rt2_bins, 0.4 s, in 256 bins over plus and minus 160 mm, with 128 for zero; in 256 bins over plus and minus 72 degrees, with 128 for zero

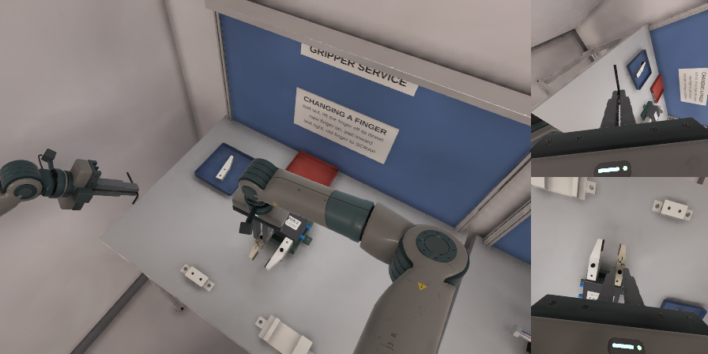R 599 -95 80, 0 0 -100, 27 96 0, 17. L 630 278 135, 50 -50 -71, 50 -50 71, 5. Base. Camera 215 -200 906, 57 14 -81, 22 -97 -1

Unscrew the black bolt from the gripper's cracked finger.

0 128 128 128 128 128 43 222 128 128 128 128 128 128 255 128 128 128
